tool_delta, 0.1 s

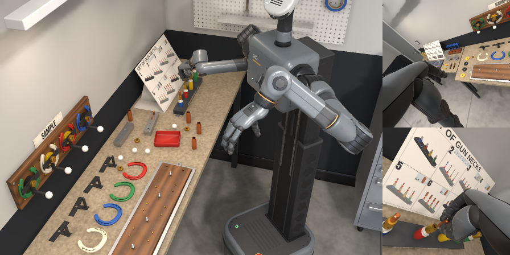R -73 1303 2062, 2 99 16, -74 -9 66, 0, tips 17 38 123, 24 58 125, 6 50 122, -14 42 57. L 131 887 1044, 0 100 0, 90 0 44, 96, tips 17 13 122, 29 -106 123, 6 -107 125, -18 -107 121. Base. Camera 2318, -2 63 78, 100 3 0

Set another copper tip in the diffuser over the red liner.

R501499506488495501501t502509497i499492497m500499500r500499500 L500500500 B500500500
